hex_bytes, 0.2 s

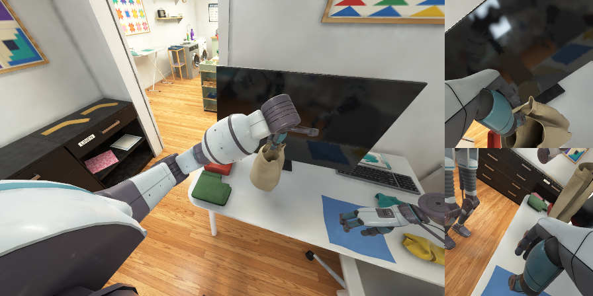R 549 661 218, 0 100 0, -94 0 33, 43, tips 21 26 153, 30 90 155, 6 90 154. L 215 423 470, 1 100 5, -31 5 -95, 0, tips 24 -53 151, 30 -74 155, 6 -70 153. Base. Head 25 43. Camera 1080, 0 68 73, 100 0 0

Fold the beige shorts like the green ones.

800800800800800800A338008008008008008008008008008057F780D800800800FFF800800800800800800800800800800800800800800
